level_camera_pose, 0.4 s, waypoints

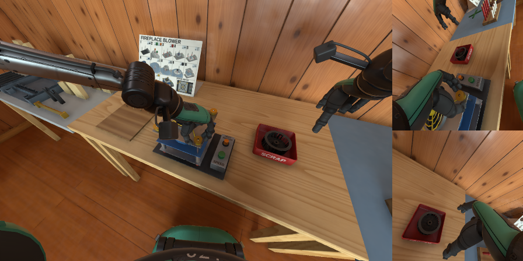R 348 254 272, 0 100 0, 63 0 78, 96, tips 15 -12 123, 23 106 124, 6 106 126, -10 40 66, -22 39 60. L 2 314 242, 0 100 1, -91 1 -41, 33, tips 15 -23 124, 24 -70 125, 7 -71 125, -10 -41 66, -22 -39 59. Base. Head 4 41. Camera 482, -1 75 66, 100 1 0
R587564318500600500563500578096t500500500i500500500m500500500r500500500l500500500 L500579311500600501409501459033t500500500i500500500m500500500r500500500l500500500 B500500500 E500500

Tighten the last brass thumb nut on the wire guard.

Rm500501500 L501578310500600501451501413033
